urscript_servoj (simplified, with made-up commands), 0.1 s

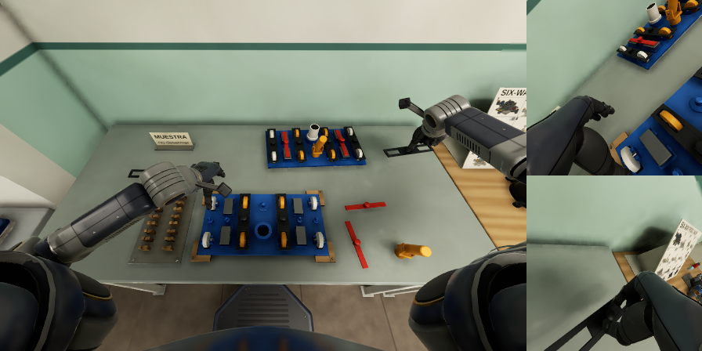R joints 60 88 -104 62 60 -57 67, 592 -531 930, 0 0 -100, 63 -78 1, 6, tips 15 30 125, 16 59 126, 7 44 65, -10 41 59, -22 41 53. L joints 64 55 -97 126 29 -79 48, 416 146 929, 2 -1 -100, -98 19 -2, 96, tips 15 12 123, 21 -103 125, 4 -106 125, -13 -107 121, -28 -104 102. Torso joints 596. Base. Head 0 55. Camera 106 -1 1446, 57 0 -82, 0 -100 0
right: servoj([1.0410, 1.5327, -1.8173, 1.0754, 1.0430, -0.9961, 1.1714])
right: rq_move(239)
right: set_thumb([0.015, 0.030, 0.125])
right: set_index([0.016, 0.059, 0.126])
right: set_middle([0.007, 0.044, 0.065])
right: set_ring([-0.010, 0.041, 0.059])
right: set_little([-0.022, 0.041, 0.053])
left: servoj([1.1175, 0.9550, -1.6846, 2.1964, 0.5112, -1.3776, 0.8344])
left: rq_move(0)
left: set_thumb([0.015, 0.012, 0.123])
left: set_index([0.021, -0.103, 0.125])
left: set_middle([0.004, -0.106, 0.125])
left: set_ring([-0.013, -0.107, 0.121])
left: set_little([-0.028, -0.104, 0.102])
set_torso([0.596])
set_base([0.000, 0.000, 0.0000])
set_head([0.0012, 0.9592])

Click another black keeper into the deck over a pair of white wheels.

right: servoj([1.1731, 1.5719, -1.8241, 1.3700, 1.0203, -0.9695, 1.1504])
right: rq_move(255)
right: set_thumb([0.016, 0.038, 0.123])
right: set_index([0.017, 0.051, 0.123])
right: set_little([-0.021, 0.040, 0.053])
left: servoj([1.1705, 0.9521, -1.6294, 2.1354, 0.4674, -1.4478, 0.9275])
left: set_index([0.021, -0.105, 0.124])
left: set_ring([-0.013, -0.107, 0.122])
set_torso([0.595])
set_base([0.000, 0.000, -0.0002])
set_head([0.0000, 0.9584])
